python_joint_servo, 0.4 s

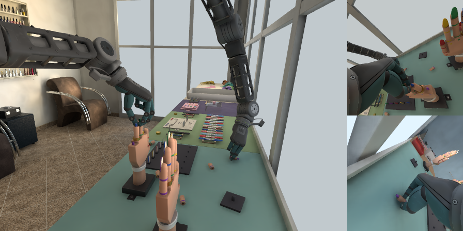R joints 4 55 -118 55 26 44 -55, -76 -437 15, 26 16 -95, -54 84 0, 2, tips 15 35 124, 16 59 125, 6 44 64, -10 42 56. L joints -26 28 -61 123 21 -63 -68, 15 -34 228, 10 -7 -99, 53 85 0, 4, tips 17 -36 123, 23 -50 123, 6 -59 126, -10 -43 55. Torso joints 675. Camera -503 283 425, 72 -63 -28, -66 -75 2
right.servo_j([0.076, 0.962, -2.056, 0.956, 0.455, 0.768, -0.968])
right.gripper.move(0.002)
right.move_thumb(0.015, 0.035, 0.124)
right.move_index(0.016, 0.059, 0.125)
right.move_middle(0.006, 0.044, 0.064)
right.move_ring(-0.010, 0.042, 0.056)
left.servo_j([-0.461, 0.488, -1.060, 2.146, 0.358, -1.105, -1.192])
left.gripper.move(0.004)
left.move_thumb(0.017, -0.036, 0.123)
left.move_index(0.023, -0.050, 0.123)
left.move_middle(0.006, -0.059, 0.126)
left.move_ring(-0.010, -0.043, 0.055)
torso.move(0.675)

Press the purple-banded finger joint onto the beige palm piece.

right.servo_j([0.107, 1.049, -2.049, 1.117, 0.465, 0.670, -0.959])
right.gripper.move(0.000)
right.move_thumb(0.016, 0.046, 0.121)
right.move_index(0.018, 0.047, 0.121)
right.move_middle(0.006, 0.045, 0.063)
right.move_ring(-0.010, 0.043, 0.056)
left.servo_j([-0.460, 0.486, -1.061, 2.139, 0.356, -1.107, -1.191])
left.gripper.move(0.000)
left.move_thumb(0.017, -0.042, 0.121)
left.move_index(0.023, -0.047, 0.122)
left.move_middle(0.006, -0.054, 0.124)
